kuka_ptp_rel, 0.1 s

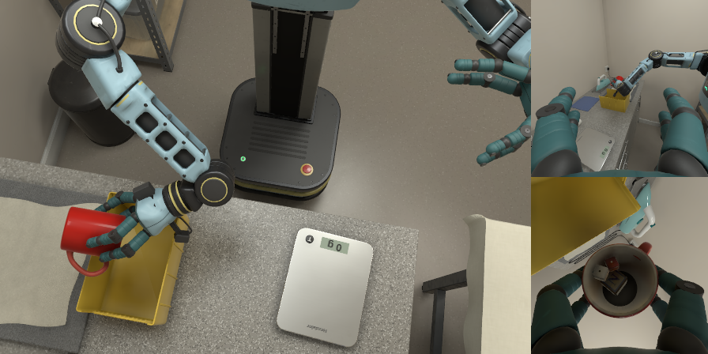R joints 95 13 -123 77 -140 107 -105, 615 -237 210, 50 -83 -24, 75 28 60, 68, tips 19 -41 131, 19 43 131, -19 41 131, -19 -40 131. L joints 5 46 43 113 -50 88 -132, 385 313 432, 36 -93 -7, -93 -35 -5, 112, tips 19 66 131, 19 -66 131, -19 -66 131, -19 66 131. Torso joints 822. Camera 726 76 1057, -30 -6 -95, -18 98 0

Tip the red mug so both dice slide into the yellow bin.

R: PTP_REL {A1 0.07, A2 -0.13, A3 0.01, A4 -0.25, A5 0.35, A6 -0.06, A7 -0.86}
R: GRIP(53.1)
